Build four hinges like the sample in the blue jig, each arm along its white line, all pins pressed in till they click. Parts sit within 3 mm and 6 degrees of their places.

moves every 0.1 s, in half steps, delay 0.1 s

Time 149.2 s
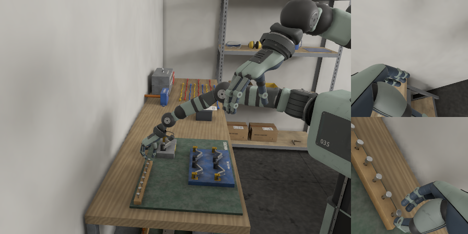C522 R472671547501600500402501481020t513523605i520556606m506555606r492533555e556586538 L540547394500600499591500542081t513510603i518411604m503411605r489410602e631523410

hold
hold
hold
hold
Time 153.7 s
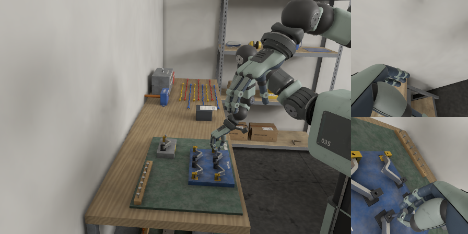C522 R554661552497600498401497483004t513531604i520548605m505548605r492536547e578549552 L540547394500600499591501542081t513510603i518411604m503411605r489410602e631523410

hold
hold
hold
hold
R504500501
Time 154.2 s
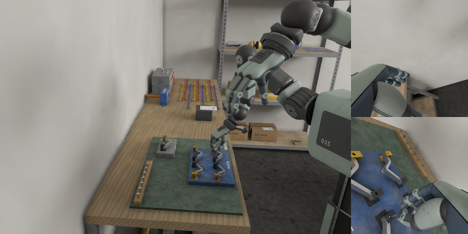C522 R554661552498600498401497483004t513531604i520548605m505548605r492536547e578550553 L540547394500600499591501542081t513510603i518411604m503411605r489410602e631523410

hold
hold
hold
R501500498
R501504498499498497500
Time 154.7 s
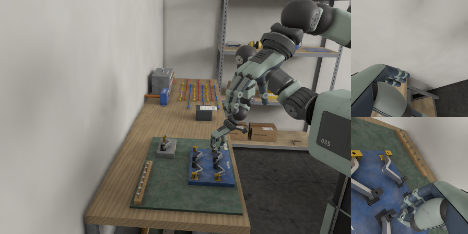C522 R554661552498600498401497483004t513531604i520548605m505548605r492536547e578550553 L540547394500600499591500542081t513510603i518411604m503411605r489410602e631523410

R501508498
R503508499
R503508499
R503506499500500500500
